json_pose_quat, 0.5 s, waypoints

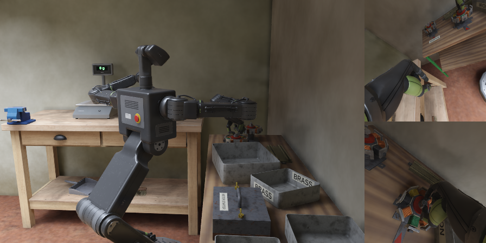R 478 -207 102, 2 0 -100, 62 -78 1, 6, tips 15 32 107, 20 60 109, 6 45 63, -10 43 56, -22 42 51. L 335 311 221, 1 -1 -100, -87 50 -1, 0, tips 15 -36 124, 16 -58 125, 6 -43 75, -10 -40 66, -21 -39 59. Base. Camera -909 -1303 562, 65 73 -21, 74 -67 -2
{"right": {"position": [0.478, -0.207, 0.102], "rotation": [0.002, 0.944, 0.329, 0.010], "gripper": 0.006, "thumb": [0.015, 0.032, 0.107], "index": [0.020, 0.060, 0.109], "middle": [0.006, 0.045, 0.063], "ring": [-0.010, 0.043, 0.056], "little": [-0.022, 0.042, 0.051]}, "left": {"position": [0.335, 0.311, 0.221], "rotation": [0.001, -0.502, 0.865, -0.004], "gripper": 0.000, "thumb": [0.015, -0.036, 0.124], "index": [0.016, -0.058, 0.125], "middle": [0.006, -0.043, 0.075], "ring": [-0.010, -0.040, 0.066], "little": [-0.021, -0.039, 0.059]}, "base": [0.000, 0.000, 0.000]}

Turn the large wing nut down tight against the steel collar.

{"right": {"position": [0.478, -0.207, 0.104], "rotation": [-0.001, 0.983, 0.184, 0.009], "gripper": 0.000, "thumb": [0.021, 0.041, 0.103], "index": [0.019, 0.051, 0.104], "middle": [0.006, 0.044, 0.066], "ring": [-0.010, 0.042, 0.059], "little": [-0.021, 0.040, 0.053]}, "left": {"index": [0.016, -0.058, 0.126], "middle": [0.006, -0.044, 0.074]}}
